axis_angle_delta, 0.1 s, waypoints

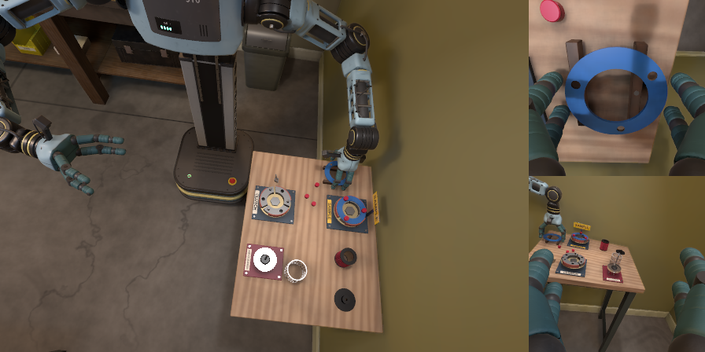R 531 -101 307, 15 99 -7, 95 -12 29, 112, tips 19 -66 131, 19 66 131, -19 66 131, -19 -66 131. L 319 535 22, 0 0 -100, -100 -2 0, 98, tips 19 57 131, 19 -57 131, -19 -57 132, -19 57 131. Base. Camera 803 239 906, -44 4 -90, -10 99 9

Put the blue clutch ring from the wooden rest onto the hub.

right position: 0.0 0.0 0.0; rotation: 0.52 -0.85 0.04 0.1
left position: 0.0 0.0 0.1; rotation: 0.99 -0.04 0.15 0.8; gripper: 7.1; thumb: 0.0 -1.2 0.1; index: 0.0 1.5 0.1; middle: 0.0 1.4 0.1; ring: 0.0 -1.5 0.1
base: 0.0 0.0 0.0
